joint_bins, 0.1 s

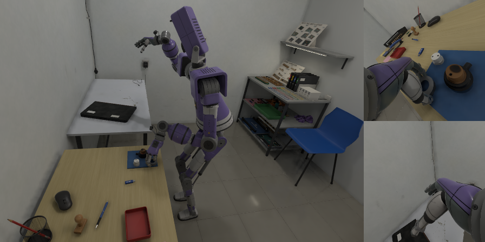R joints 20 73 53 133 51 -101 91, 391 -461 555, 74 8 -67, 31 -92 23, 96, tips 15 -12 123, 21 106 124, 4 106 125, -13 107 122. L joints 9 14 -26 118 -29 -96 79, 339 198 21, 0 0 -100, -57 -82 0, 55, tips 14 -11 124, 24 -80 125, 7 -82 126, -10 -41 58. Torso joints 473. Base. Camera 432 1118 847, -23 -84 -50, -97 21 10

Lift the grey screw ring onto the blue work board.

128 128 128 128 128 128 128 255 128 128 128 128 128 128 128 128 128 128 128 128 128 128 130 135 131 123 123 155 128 130 128 128 128 128 128 128 128 128 128 128 128 128 128 128
